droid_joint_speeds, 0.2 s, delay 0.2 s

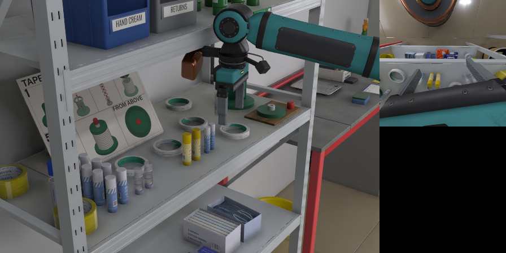R joints -5 -15 95 0 99 4, 485 33 213, 0 0 -100, 0 100 0, 110. Base. Camera 70 1198 715, 38 -83 -40, -91 -41 0

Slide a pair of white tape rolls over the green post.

[-0.01, -0.07, 0.24, 0.01, -0.20, 0.01, 0.00, 0.000, 0.000, 0.00]
